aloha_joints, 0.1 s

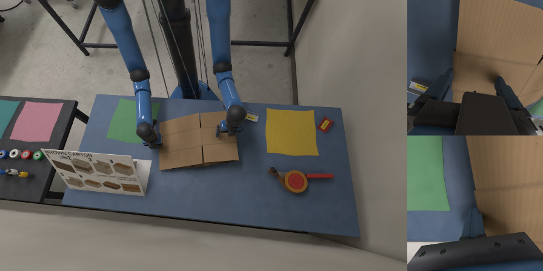R joints -7 17 81 -1 -98 7, 539 -166 13, 0 -2 -100, 0 100 -2, 0. L joints 4 19 94 8 -114 -1, 539 223 105, 0 -13 -99, 0 -99 13, 94. Torso joints 702. Base. Camera 894 133 1067, -35 -3 -94, 7 100 -6
[0.078, 0.336, 1.641, 0.138, -1.984, -0.021, 1.00, -0.118, 0.299, 1.409, -0.020, -1.709, 0.117, 0.00, 0.702, 0.000, 0.000, 0.000]

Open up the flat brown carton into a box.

[0.076, 0.335, 1.640, 0.155, -1.983, -0.017, 1.00, -0.120, 0.300, 1.410, -0.010, -1.711, 0.121, 0.00, 0.701, 0.000, 0.000, 0.000]
